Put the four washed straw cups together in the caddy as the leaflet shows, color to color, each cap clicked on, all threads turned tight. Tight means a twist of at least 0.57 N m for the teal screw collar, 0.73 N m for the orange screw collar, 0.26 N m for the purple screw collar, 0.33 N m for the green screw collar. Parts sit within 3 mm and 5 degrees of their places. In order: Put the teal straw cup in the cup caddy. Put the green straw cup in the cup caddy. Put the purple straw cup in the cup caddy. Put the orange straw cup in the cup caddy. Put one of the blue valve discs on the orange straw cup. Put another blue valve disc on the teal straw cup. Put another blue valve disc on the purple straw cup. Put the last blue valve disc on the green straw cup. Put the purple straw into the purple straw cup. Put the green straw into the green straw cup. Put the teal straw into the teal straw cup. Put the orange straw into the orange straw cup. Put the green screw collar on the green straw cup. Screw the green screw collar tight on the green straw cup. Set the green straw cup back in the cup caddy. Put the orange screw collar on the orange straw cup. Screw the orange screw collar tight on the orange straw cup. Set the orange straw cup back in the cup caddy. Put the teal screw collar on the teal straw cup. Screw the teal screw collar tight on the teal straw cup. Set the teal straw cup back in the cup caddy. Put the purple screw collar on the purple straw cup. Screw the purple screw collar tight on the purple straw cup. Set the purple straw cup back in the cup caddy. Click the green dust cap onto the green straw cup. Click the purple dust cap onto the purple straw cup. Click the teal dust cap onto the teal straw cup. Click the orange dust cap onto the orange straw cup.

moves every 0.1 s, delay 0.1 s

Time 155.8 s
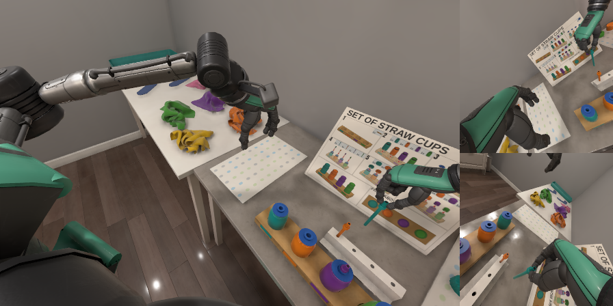C543 R595603318500600500436500577000t516536624i516557625m507544568r490542560l479540554e620532222 L514572345501600500423501436067t515495625i524412625m506412625r490460566l479461560e411538323 E528542

B499492513
B499492512
B499492511
B499493510
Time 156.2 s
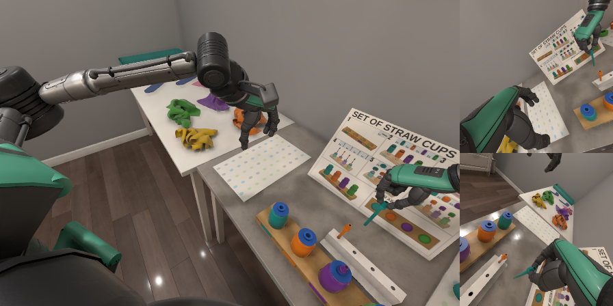C543 R595603318500600500436500577000t516536624i516557625m507544568r490542560l479540554e619532221 L514573345501600500423501436067t515495625i524412625m506412625r490460566l479461560e411538324 E528542

B499494509
B499495508
B499496506
B499497505
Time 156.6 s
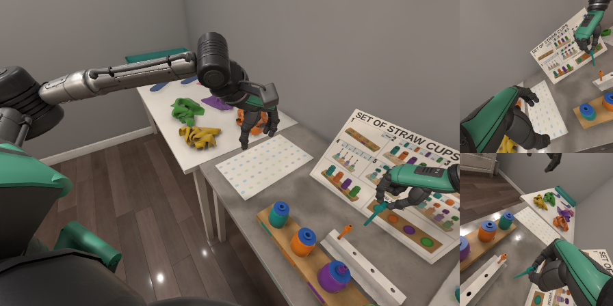C543 R595603318500600500436500577000t516536624i516557625m507544568r490542560l479540554e620532222 L514573345501600500423501436067t515495625i524412625m506412625r490460566l479461560e411538323 E528542

B500498504
B500498502
hold
hold
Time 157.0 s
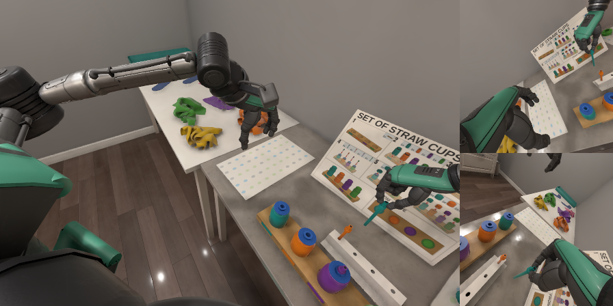C543 R595603318500600500436500577000t516536624i516557625m507544568r490542560l479540554e620532221 L514573345501600500423501436067t515495625i524412625m506412625r490460566l479461560e411538323 E528542

hold
hold
hold
hold
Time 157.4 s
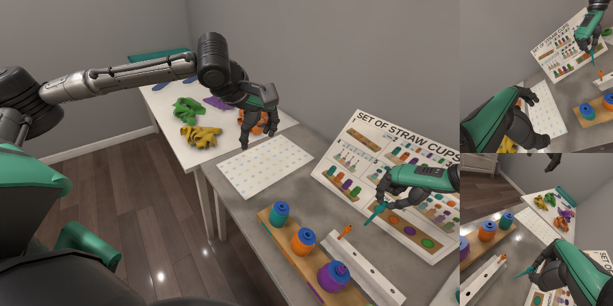C543 R595603318500600500436500577000t516536624i516557625m507544568r490542560l479540554e620532221 L514573345501600500423501436067t515495625i524412625m506412625r490460566l479461560e411538323 E528542

hold
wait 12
R498493500 L496496503
R495486501 L490492507
R486481502500499500500 L484488512
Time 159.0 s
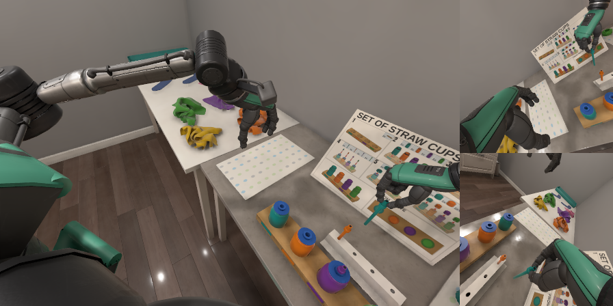C543 R594601318500600500436500577000t516536624i516557625m507544568r490542560l479540554e620532221 L513571346501600500423501436067t515495625i524412625m506412625r490460566l479461560e410537323 E528542

R476478504 L481486514
R465477506500499500500 L483487513
R457479508500498501500e495485516 L488491509
R454482509499498501500 L494495505
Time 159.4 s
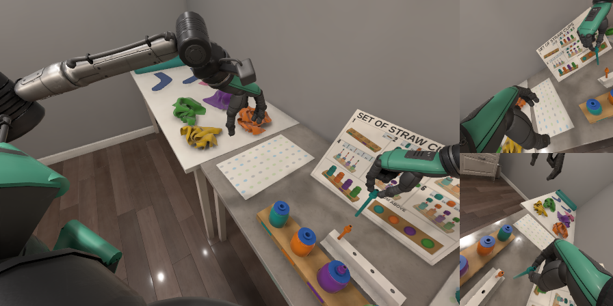C543 R583592320500600500435500576000t516536624i516557625m507544568r490542560l479540554e619529223 L506566351501600500423501436067t515495625i524412625m506412625r490460566l479461560e405536320 E528542

R452485508499498501500
R451489508500497501500
R451491509e488487526
R450494509500498500500e485486529
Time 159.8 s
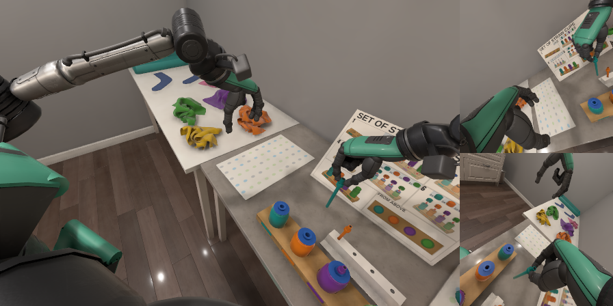C543 R562586324499600499432500573000t516536624i516557625m507544568r490542560l479540554e616523233 L505566352501600500423501436067t515495625i524412625m506412625r490460566l479461560e404536319 E528542

R451497508500498501500e483489530
R456500507500498501500
R464504506500498501500
R476508504
